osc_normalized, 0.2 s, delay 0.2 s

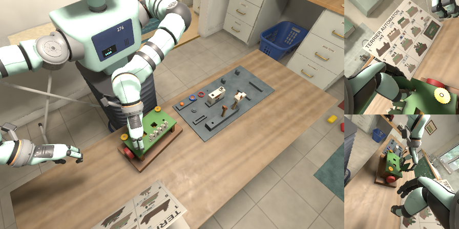R 428 -393 188, 0 0 -100, 53 85 0, 29, tips 12 18 104, 20 60 105, 5 60 105. L 503 -203 150, 1 -3 -100, -91 42 -2, 22, tips 13 -23 104, 20 -58 105, 5 -58 105. Base. Camera 767 -285 699, -40 37 -84, 69 73 -1

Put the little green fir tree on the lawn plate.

[0.000, 0.000, 0.000, 0.000, 0.000, 0.000, 0.27, 0.000, 0.000, 0.000, 0.000, 0.000, 0.000, 0.000, 0.000, 0.000, 0.003, -0.004, -0.025, 0.000, 0.000, 0.000, 0.81, 0.000, 0.000, 0.000, 0.000, 0.000, 0.000, 0.000, 0.000, 0.000, 0.000, 0.000, 0.000]
